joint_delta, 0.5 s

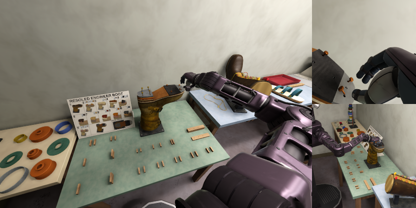R joints -36 86 41 110 43 -43 51, 511 -457 368, 48 -13 -87, 84 -22 50, 17, tips 12 24 104, 20 54 105, 6 54 105, -8 34 55, -18 32 50. Torso joints 631. Base. Camera 123 -46 681, 66 -38 -65, -50 -87 0

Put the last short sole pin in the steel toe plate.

R499487490511455516530502t512504500i501509501m500505501r500500501l500500500 B500500500
